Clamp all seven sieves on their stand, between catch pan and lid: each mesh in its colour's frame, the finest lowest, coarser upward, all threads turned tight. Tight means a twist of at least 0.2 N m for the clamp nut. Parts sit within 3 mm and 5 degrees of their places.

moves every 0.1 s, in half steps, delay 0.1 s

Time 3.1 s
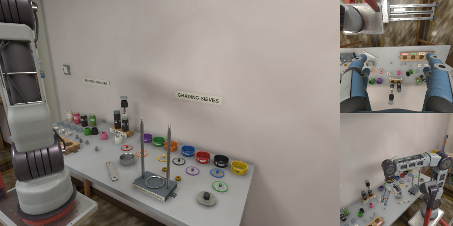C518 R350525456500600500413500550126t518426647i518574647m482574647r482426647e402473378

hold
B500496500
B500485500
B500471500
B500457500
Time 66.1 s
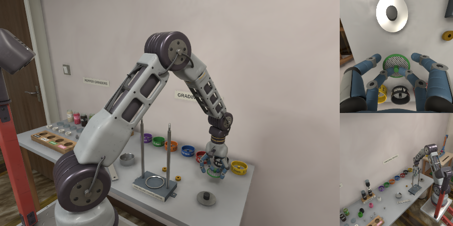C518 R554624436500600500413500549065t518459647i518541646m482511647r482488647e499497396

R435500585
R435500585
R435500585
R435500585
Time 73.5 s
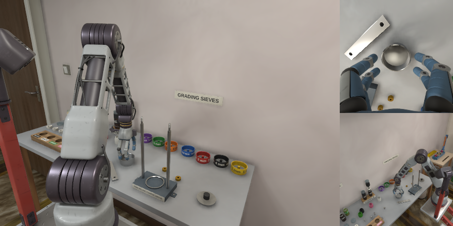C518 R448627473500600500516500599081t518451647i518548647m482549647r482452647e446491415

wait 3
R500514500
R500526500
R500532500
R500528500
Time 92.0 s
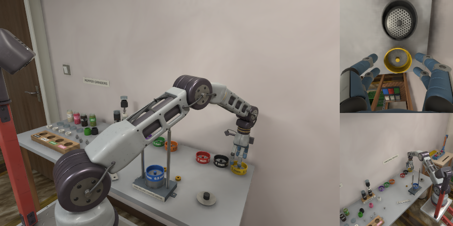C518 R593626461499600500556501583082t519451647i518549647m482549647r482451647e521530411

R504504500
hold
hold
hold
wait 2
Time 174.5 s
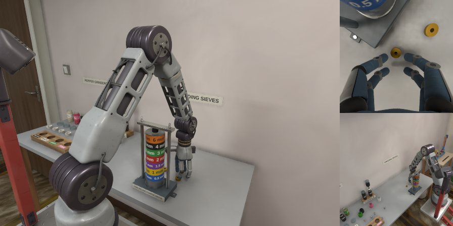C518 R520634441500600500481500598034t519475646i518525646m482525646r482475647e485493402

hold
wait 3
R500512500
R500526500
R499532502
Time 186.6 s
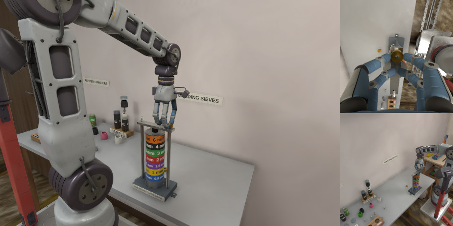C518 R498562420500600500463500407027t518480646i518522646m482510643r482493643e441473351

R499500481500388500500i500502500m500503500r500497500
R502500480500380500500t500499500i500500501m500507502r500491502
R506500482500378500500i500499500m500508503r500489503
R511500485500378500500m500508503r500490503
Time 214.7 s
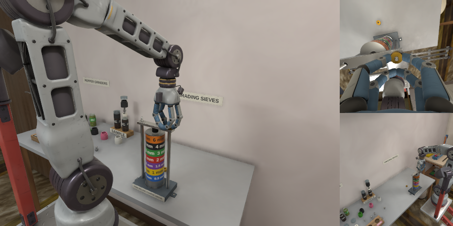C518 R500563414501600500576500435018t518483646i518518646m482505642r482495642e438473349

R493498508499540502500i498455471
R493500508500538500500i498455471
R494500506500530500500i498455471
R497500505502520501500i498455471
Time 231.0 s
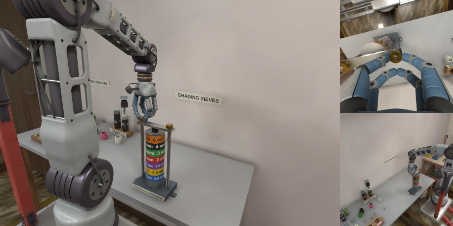C518 R478563437500600500432500573020t518481647i518518646m482507642r482494642e444473354

R503500483500620500500
R498500483500620500500t500514495i500485493
R494500483500618500500
R490500485500618500500
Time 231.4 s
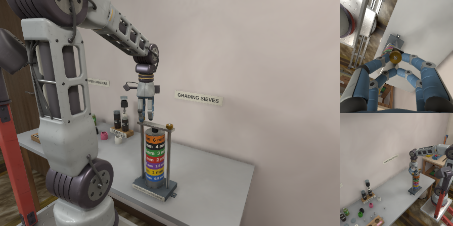C518 R479563434500600500511500599020t518481647i518517646m482507642r482494642e443473351

R487500486500620500500
R485500489500620500500
R481500493501618498500
R480500498501618498500
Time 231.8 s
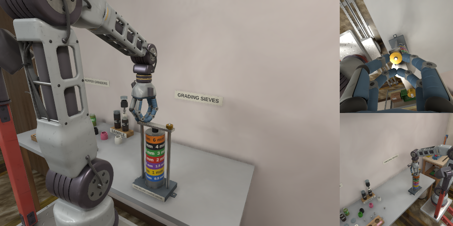C518 R477563430500600499583500556020t517481647i518518646m482507642r482494642e441473348

R481500501500620500500
R481500505500620500500
R482498508500618500500
R483498513501618498500i499483494
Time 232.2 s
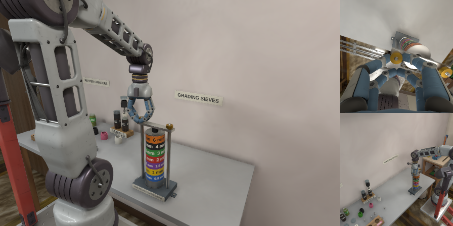C518 R473563430500600499596500473020t517482647i518519646m482507642r482494642e441473346

R487500515501618498500
R490500517500618500500i499482493
R492500518500618500500t501511496i499482494
R496500519500610500500i499482494m500497499r500503499
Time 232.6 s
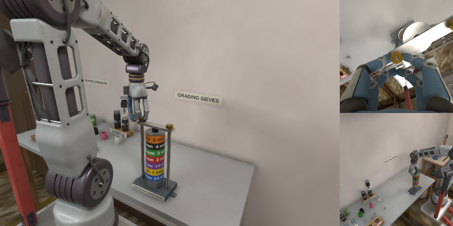C518 R470563432500600500543500410020t518483646i518520646m482507642r482494642e442473347

R499500513500570500500i499483494
R499500506500528500500i499483494
R499498502t500510497i498483494m500498499r500502499
Rt500509497i498484495
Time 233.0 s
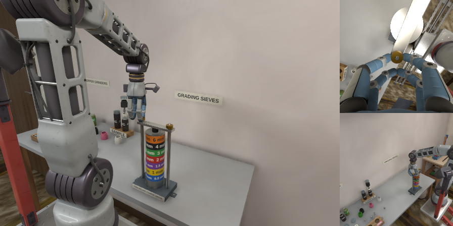C518 R470563435500600500491500400020t518483646i518520646m482507643r482494643e443473349

R500500500t500507498i499488497m500499500r500501500
Rt500502499i500496499
R500500500500498500500t500500499i500500499m500500499r500499500
Rt500499500i500501500m500501500
R500500500500498500500
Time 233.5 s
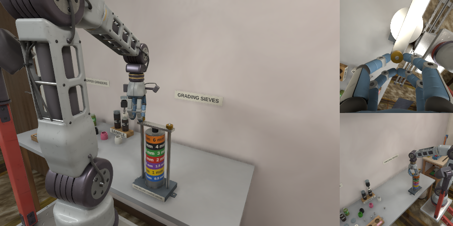C518 R470563435500600500491500400023t518482647i518521647m482508643r482493643e443473349

R499500497500488500500t500499500i500501500m500501500r500499500
R500500496500472500500t500497500i500502500m500503500r500497500
R501500491500436500500t500495500i500505500m500509502r500491502
R502500485500400500500t500497500i500503500m500511503r500488503
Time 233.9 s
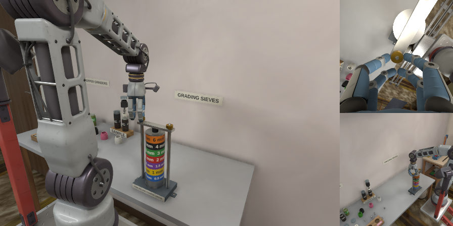C518 R470563434500600500506500400028t518480647i518523647m482510643r482491643e442473349

R506500482500382500500t500498500i500501500m500510503r500489503
R512500484500380500500i500498500r500492502
R514500487502380501500m500504501
R515500490502378501500
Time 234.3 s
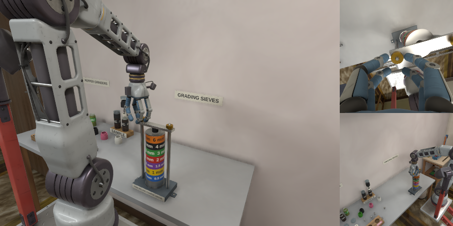C518 R471563431500600500579500438032t518477647i518525647m482521646r482479646e441473346

R517500494500378500500
R519500499500378500500r500499500
R519500504500378500500
R518500506500378500500
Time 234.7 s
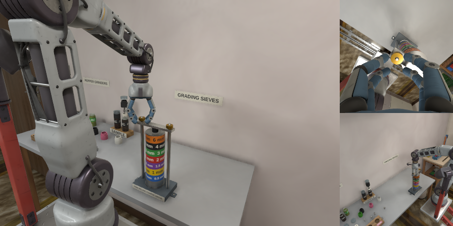C518 R475563430500600500598500522031t518477647i518524647m482522646r482477647e441473346

R516500509500378500500
R514500512500378500500
R509500517500378500500
R506500517500380500500
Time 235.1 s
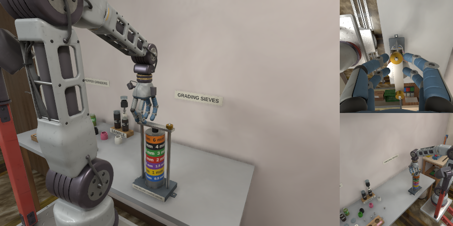C518 R478563432500600500544500590031t518477647i518524647m482522646r482477647e442473349

R502500520500380500500
R498500520500378500500
R494500518502378501500
R489498515502378501500
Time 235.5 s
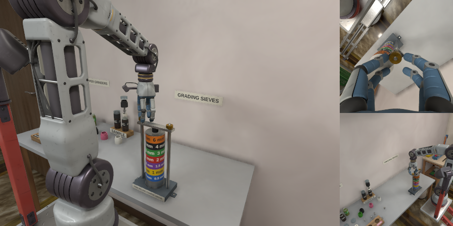C518 R478563436500600500459500591031t518477647i518524647m482522646r482477647e443473353

R486500513500378500500
R482500511500378500500
R483500506500380500500
R481500501500380500500
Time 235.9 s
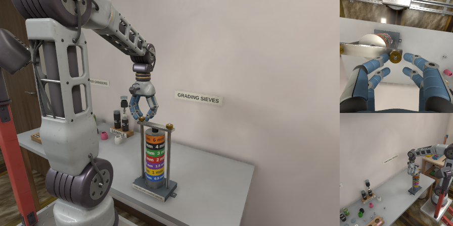C518 R475562438500600500403500525031t518477647i518524647m482522646r482477647e444473354

R483500497500380500500
R482500494500378500500
R484500491500378500500
R486500488499386502500
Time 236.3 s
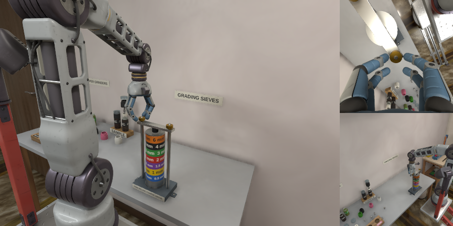C518 R471563438501600500419500441031t518477647i518524647m482522646r482477647e444473353

R493500492499428502500
R498500496
R500500500502496501500
hold
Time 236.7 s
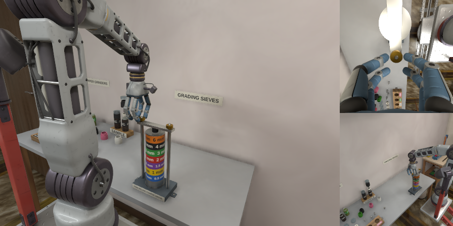C518 R470562436500600500451500413031t518477647i518524647m482522646r482477647e443473351

R500500500
Rt500503500i500497500m500499500r500502500
Rt500506500i500494500m500496500r500505500
hold
R500500500500504500500t500501499i500499499m500499500r500501500
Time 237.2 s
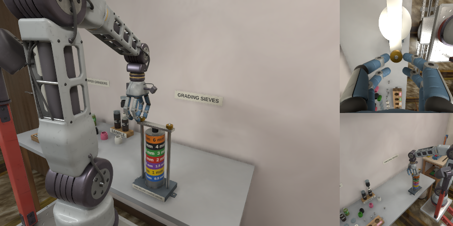C518 R470562436500600500451500413026t518480647i518521647m482521646r482479647e443473350

R502500501500508500500t500504498i500494498m500496499r500505498
R502500504498526499500t500509497i500488496m500491497r500510497
R506500506498548499500t500511496i500485494m500487495r500513495
R509500508500578500500
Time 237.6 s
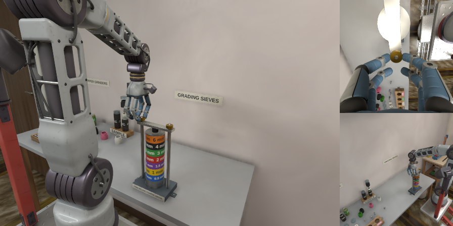C518 R470562437500600500443500418022t518481646i518519646m482516645r482485645e443473351

R513500510500604500500t500512497i500484495m500493498r500506498
R515500506500616500500t500512496
R517498503500618500500m500498500
R517500498500620500500t501510497i500488496m500501501r500499501
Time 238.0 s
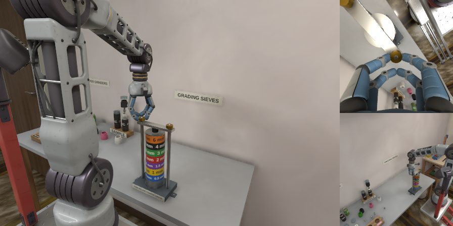C518 R473563438500600500404500472020t518482647i518518646m482507642r482493642e444473353

R516500496498620499500t501508497i500491497m500504501r500496501
R514500492498620499500t501506498i500494498m500506502r500495502
R511500488500620500500t500505498i500495498m500507502r500494502
R511500485500620500500i500497499r500495502
